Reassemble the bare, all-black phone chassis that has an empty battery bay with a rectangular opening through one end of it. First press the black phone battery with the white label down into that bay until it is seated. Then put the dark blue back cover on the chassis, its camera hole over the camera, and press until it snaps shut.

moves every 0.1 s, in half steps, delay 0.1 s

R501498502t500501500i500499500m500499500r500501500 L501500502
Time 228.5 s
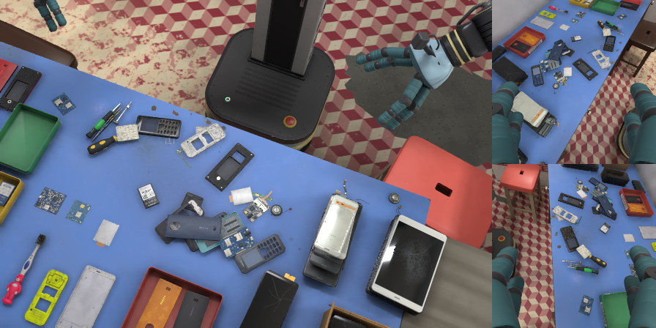C567 R427706424556568452455476414112t519434631i519566631m481566631r481434631e419695519 L573696373426564480480507598112t519566631i519434631m481434631r481566631e653696440

R505496493497508499500t500512500i500488500m500488500r500512500
R513494477494518497500
R521492462491530496500t500511499i500489499m500489499r500511499
R527490449487540493500t500511499i500490499m500490499r500510499 L502498504
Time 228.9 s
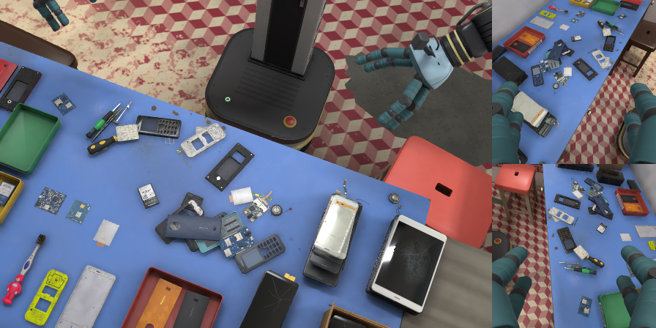C567 R428705422554567448451475417094t519445631i519555632m481555632r481445632e419695519 L573696373426565480480507598112t519566631i519434631m481434631r481566631e653696440

R530490441485546492500t500512500i500489500m500489500r500511500
R532488436485550492500t500513500i500488500m500488500r500512500
R533488435483550493500t500506500i500488500m500488500r500512500
R532488433482552492500t500505500i500495500m500495500r500505500
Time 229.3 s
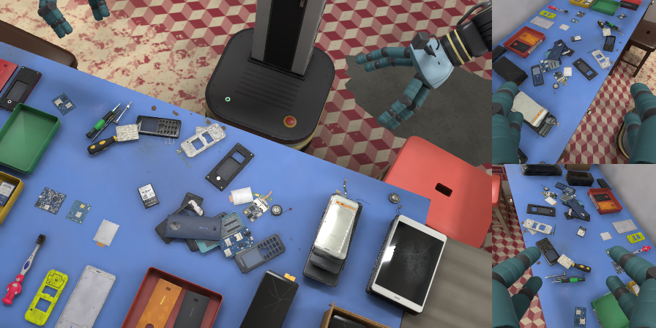C567 R432704412542561433432472432067t519460631i519543631m481543631r481457631e419695521 L573696373426565480480507598112t519566631i519434631m481434631r481566631e653696440

R535488434482550492500t500503500i500495500m500495500r500505500
R535486434482550492500t500508499i500490499m500490499r500510499
R535486434482550492500t500501500i500498500m500498500r500502500
R535486434482550492500
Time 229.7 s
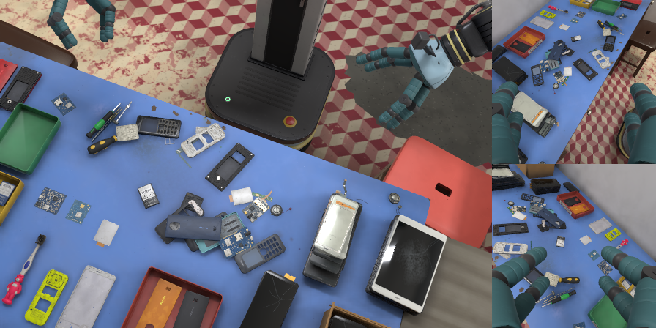C567 R437703401524554419415471456052t519466631i519534631m481534631r481466631e419697519 L573696373426565480480507598112t519566631i519434631m481434631r481566631e653696440

R537486433482552492500
R536484431480552492500
R536484431480552492500
R536482431480552492500
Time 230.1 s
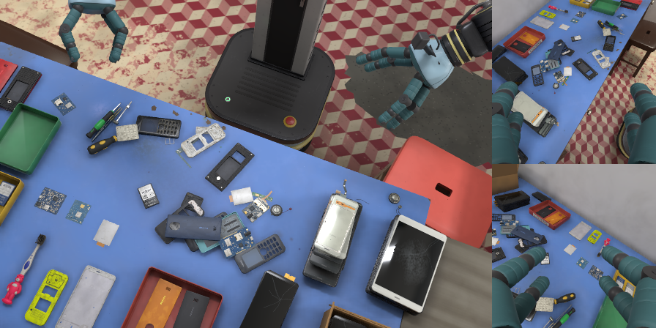C567 R442701390503546411406472482057t519464631i519536631m481536631r481464631e422704509 L574696373426565480480507598112t519566631i519434631m481434631r481566631e653696440

R536484431482552492500
R536484431483552493500
R536484431483552493500
R536484431483552493500
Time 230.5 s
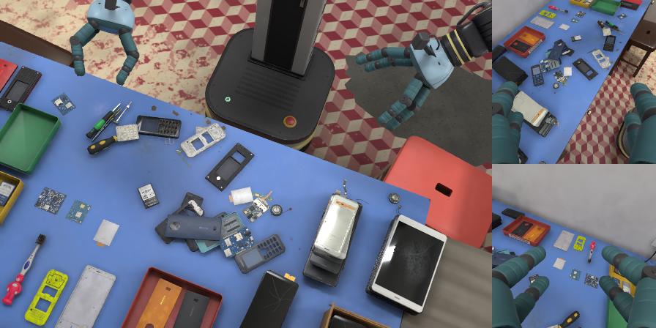C567 R447699379481539410403476510057t519463631i519536631m481536631r481464631e430713493 L574696373426565480480507598112t519566631i519434631m481434631r481566631e653696440

R536484431483552493500
R536486431483552493500
R536486431483552493500
R537486433483552493500e595478402
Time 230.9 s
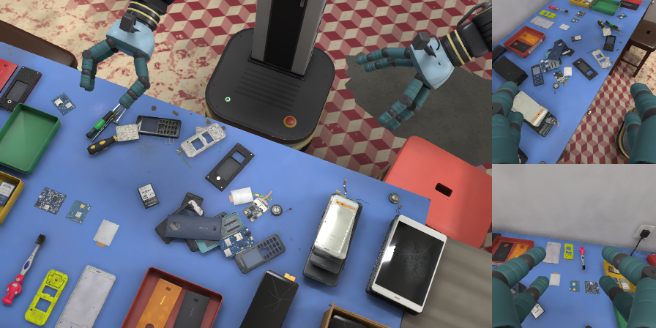C567 R451697368458533415409482538057t519463631i519536631m481536631r481463631e443717476 L574696373426565480480507598112t519566631i519434631m481434631r481566631e653696440

R537486433483552493500e599464404
R536484431483552493500e602450407
R534484432483552493500e609434411
R536484431483552493500
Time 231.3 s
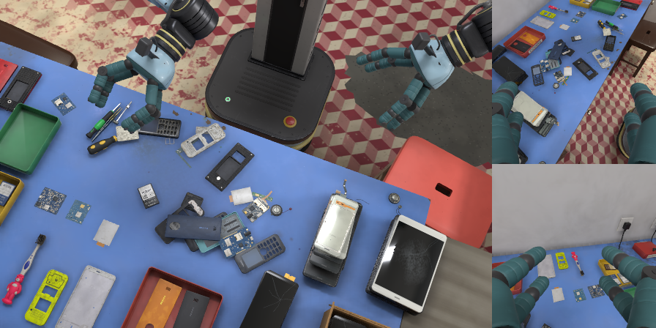C567 R456695356437528427423490563057t519463631i519536631m481536631r481463631e458712461 L574696373426565480480507598112t519566631i519434631m481434631r481566631e653696440

R533486439484546495500
R530486450486538496500
R522490468490528498500
hold
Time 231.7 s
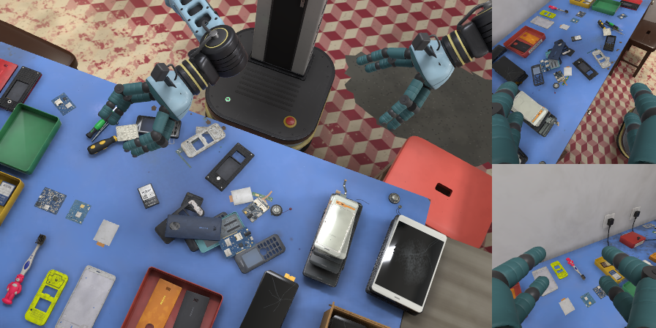C567 R461693346422526443440498580057t519463631i519536631m481536631r481463631e476699449 L574696373426565480480507598112t519566631i519434631m481434631r481566631e653696440

hold
R501498502
hold
hold
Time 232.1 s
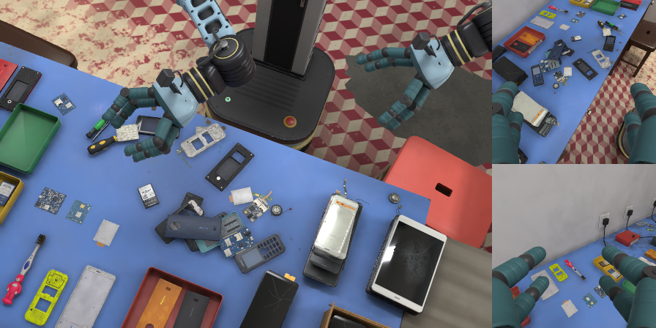C567 R462693345419525446445500583057t519463631i519536631m481536631r481463631e483693447 L574696373426564480480507598112t519566631i519434631m481434631r481566631e653696440

hold
R497500504 L499502503
R497508504e502506499 L499508503e499508498
R497520504e502518499 L499520503e499520498
R498532505e502532499 L499532503e499534498
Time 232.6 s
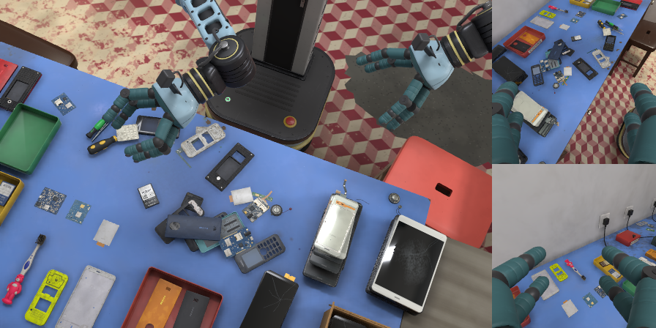C567 R462693345419525446444500583057t519463631i519536631m481536631r481463631e483693447 L574697373426564480480507598112t519566631i519434631m481434631r481566631e653696440

R498544505e502542499 L499544503e500544500
R498554505e503550501 L500556504e499554503
R497560504e503554501 L498560505e499558503
R499562503e504556500 L498562505e499560503
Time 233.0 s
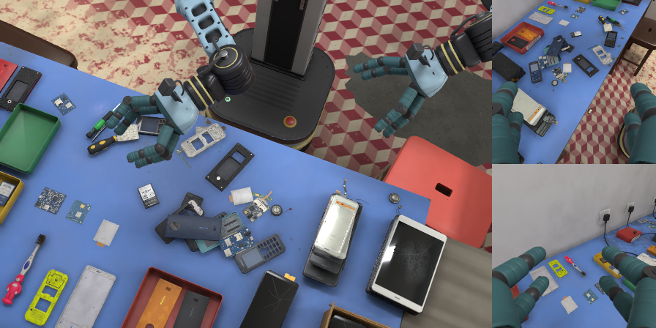C567 R462700345419525446444500583057t519463631i519536631m481536631r481463631e483699447 L574704373426564480480507598112t519566631i519434631m481434631r481566631e653702440

R499562503e504556500 L499560503e500560500
R500560504e504556498 L499560503e500558500
R500556504e502554499 L499554503e499556498
R498556505e502554499 L499554503e500556500
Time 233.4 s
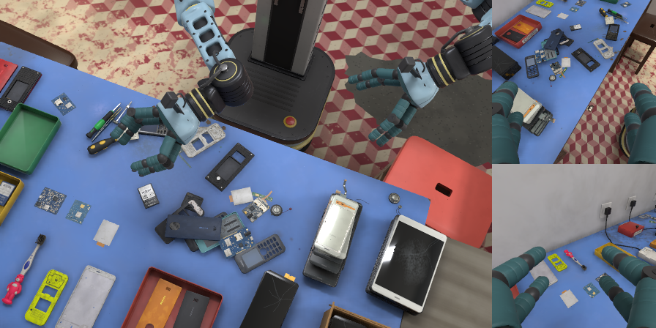C567 R462710345419525446444500583057t519463631i519536631m481536631r481463631e483708447 L574714373426564480480507598112t519566631i519434631m481434631r481566631e653712440

R497554504e502552499 L499552503e500554500
R497552504e504552498 L499552503e500554500
R497554504e504554498 L499556503e500556500
R499554503e504554498 L500554504e500556500
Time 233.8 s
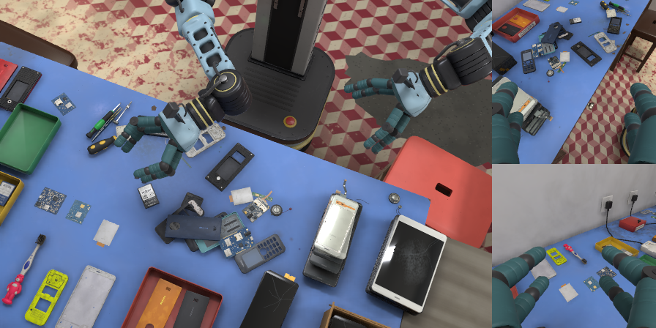C567 R462719345419525446444500583057t519463631i519536631m481536631r481463631e483717447 L574723373426564480480507598112t519566631i519434631m481434631r481566631e653721440

R499556503e502556499 L500558504e500558500
R499558503e502558499 L500558504e500558500
R498562505e502560499 L499562503e500562500
R498558505e503558501 L499558503e500558500
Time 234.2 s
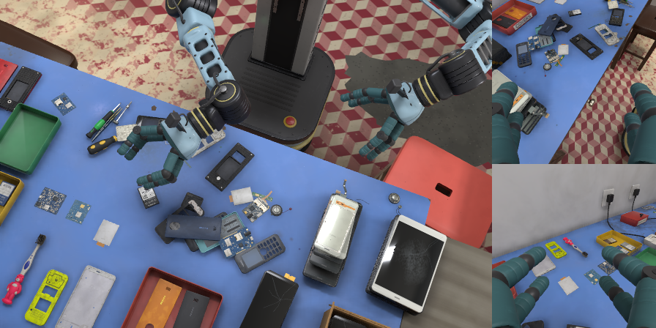C567 R462728345419525446444500583057t519463631i519536631m481536631r481463631e483726447 L574732373426564480480507598112t519566631i519434631m481434631r481566631e653730440

R498554505e503554501 L499554503e499554498
R499550503e504550498 L499550503e499550498
R499554503e504554498 L499554503e500556500
R499558503e504556498 L499556503e499558498
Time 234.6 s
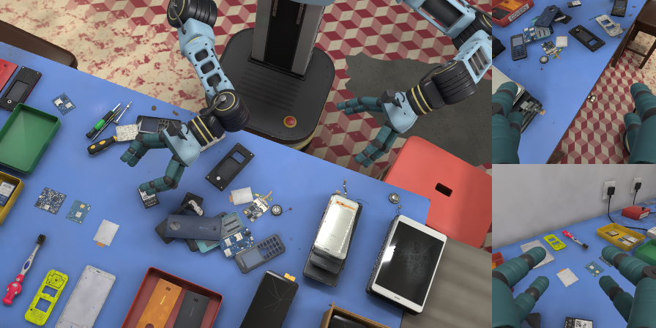C567 R462737345419525446444500583057t519463631i519536631m481536631r481463631e483735447 L574741373426564480480507598112t519566631i519434631m481434631r481566631e653739440

R499560503e502558499 L499560503e500560500
R499558503e502558499 L499558503e500560500
R497556504e502558499 L499558503e500558500
R497552504e502556499 L499552503e501554497
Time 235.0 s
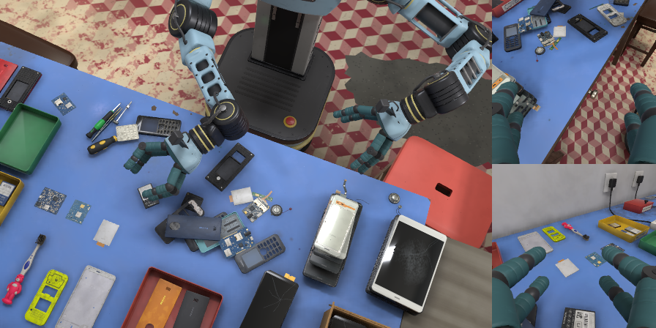C567 R462746345419525446444500583057t519463631i519536631m481536631r481463631e483744447 L574750373426564480480507598112t519566631i519434631m481434631r481566631e653748440

R499544503e502550499 L499544503e501548497
R500532504e502536499 L499532503e501536497
R500518504e502522499
hold
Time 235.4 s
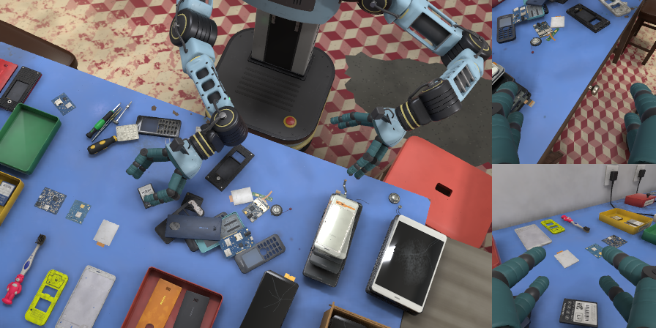C567 R462753345419525446444500583057t519463631i519536631m481536631r481463631e483753447 L574757373426564480480507598112t519566631i519434631m481434631r481566631e653756440

hold
hold
hold
R498524505500502500500
R496548509500506500500
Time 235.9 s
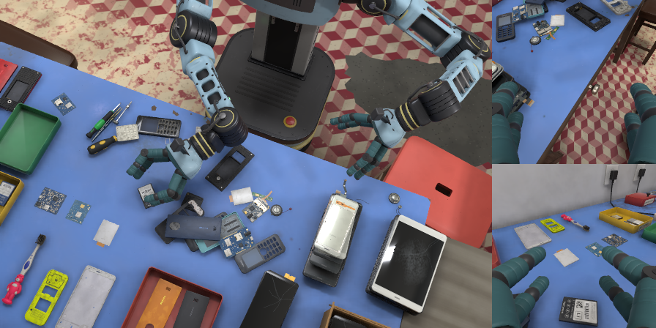C567 R462754345419525446444500583057t519463631i519536631m481536631r481463631e483754447 L574757373426564480480507598112t519566631i519434631m481434631r481566631e653757440

R495568512499508498500
R496574514499508498500
R498560510
R499544507
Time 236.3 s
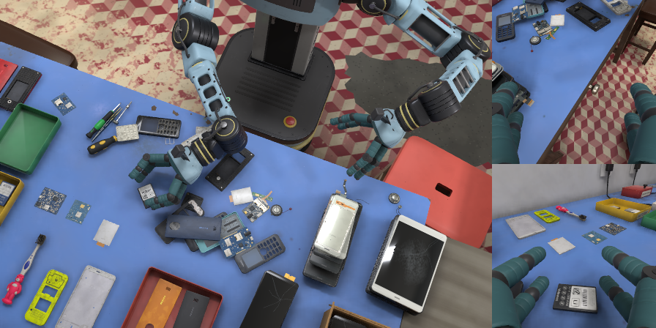C567 R461763346418525449448500585057t519463631i519536631m481536631r481463631e484757447 L574758373426564480480507598112t519566631i519434631m481434631r481566631e653757440

R500528504
R498520505
hold
hold
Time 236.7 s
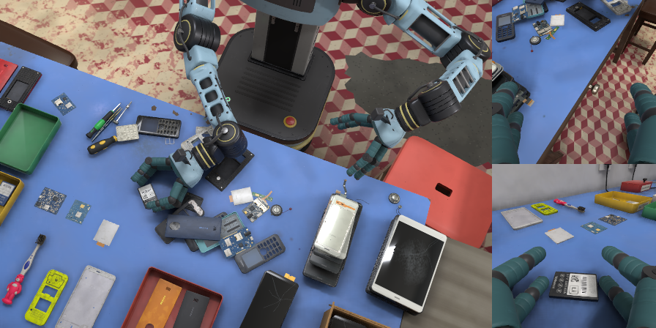C567 R461768347417525450448500586057t519463631i519536631m481536631r481463631e485759448 L574758373426564480480507598112t519566631i519434631m481434631r481566631e653757440

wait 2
R499502503t500505500i500495500m500495500r500505500
R499500503
Rt500505500i500495500
Rt500505500i500495500m500495500r500505500
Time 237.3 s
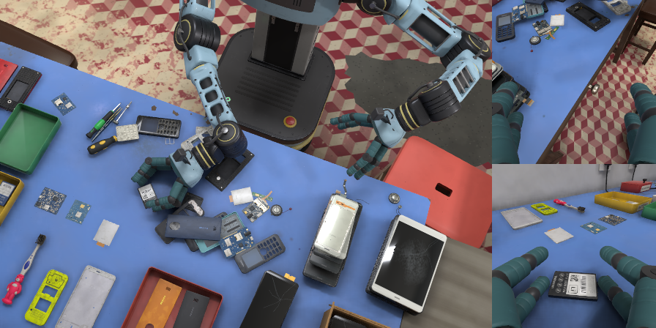C567 R461768347417525450448500586050t519467631i519534631m481535631r481465631e485759448 L574758373426564480480507598112t519566631i519434631m481434631r481566631e653757440

Rt500505500i500495500m500495500r500505500
R498502501t500505500i500495500m500495500r500505500
R498504501t500505500i500495500m500500499r500500499
R498506501t500505500i500495500
